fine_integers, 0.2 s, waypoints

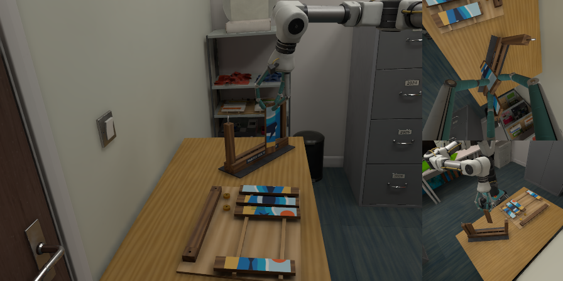R 501 -564 229, 18 -27 -95, 44 -84 32, 30, tips 0 -15 195, 23 7 198, -24 7 198. Base. Camera 679 574 595, 3 -92 -38, -100 0 -8
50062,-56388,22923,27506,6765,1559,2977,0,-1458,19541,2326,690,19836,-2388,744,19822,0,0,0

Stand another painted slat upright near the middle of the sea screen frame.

49490,-61091,22846,25877,9524,2119,1513,0,-1370,19592,637,369,19380,-700,404,19375,-3,18,0
